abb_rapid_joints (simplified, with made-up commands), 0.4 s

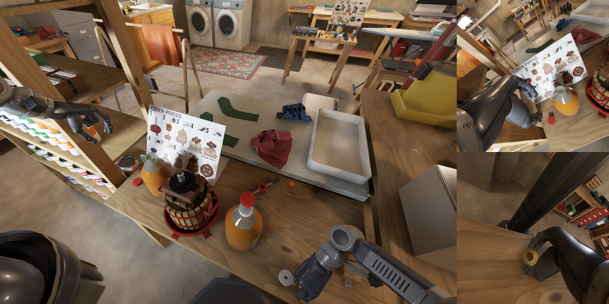R joints 89 55 -128 99 80 -81 -118, 200 -237 775, 0 0 -100, -77 64 0, 36, tips 15 20 124, 23 71 125, 7 71 125, -10 40 62, -21 40 55. L joints 83 85 -68 74 103 -78 -25, 480 470 1121, -2 -14 -99, -95 30 -3, 37, tips 15 -21 124, 24 -73 126, 6 -73 125, -10 -40 66, -21 -39 60. Torso joints 632. Base. Camera 111 10 1493, 67 8 -74, 12 -99 0
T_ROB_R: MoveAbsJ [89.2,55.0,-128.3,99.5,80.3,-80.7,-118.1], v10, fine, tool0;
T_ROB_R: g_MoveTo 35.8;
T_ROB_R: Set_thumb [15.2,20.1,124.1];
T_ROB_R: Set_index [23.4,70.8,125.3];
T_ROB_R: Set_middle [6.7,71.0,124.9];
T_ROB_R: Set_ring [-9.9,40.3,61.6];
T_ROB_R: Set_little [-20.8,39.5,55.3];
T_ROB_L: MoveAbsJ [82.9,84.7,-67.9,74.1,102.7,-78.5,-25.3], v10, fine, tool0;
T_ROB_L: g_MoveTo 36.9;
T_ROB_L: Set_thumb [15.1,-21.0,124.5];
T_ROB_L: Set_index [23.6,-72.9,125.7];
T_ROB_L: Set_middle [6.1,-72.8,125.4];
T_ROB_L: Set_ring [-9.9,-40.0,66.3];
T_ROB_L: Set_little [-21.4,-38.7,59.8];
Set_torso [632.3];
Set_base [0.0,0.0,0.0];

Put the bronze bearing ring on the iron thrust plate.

T_ROB_R: MoveAbsJ [89.3,55.4,-128.0,100.5,80.5,-81.1,-117.6], v10, fine, tool0;
T_ROB_R: g_MoveTo 20.8;
T_ROB_R: Set_thumb [16.0,29.7,122.3];
T_ROB_R: Set_index [22.7,66.7,124.8];
T_ROB_R: Set_middle [6.0,66.0,124.2];
T_ROB_R: Set_ring [-9.8,41.4,56.7];
T_ROB_R: Set_little [-20.8,39.9,51.9];
T_ROB_L: g_MoveTo 36.8;
T_ROB_L: Set_thumb [15.0,-21.1,124.4];
T_ROB_L: Set_index [23.6,-72.3,125.7];
T_ROB_L: Set_middle [6.2,-72.1,125.5];
T_ROB_L: Set_ring [-10.0,-40.1,65.7];
T_ROB_L: Set_little [-21.2,-38.7,59.9];
Set_base [0.1,0.0,0.0];
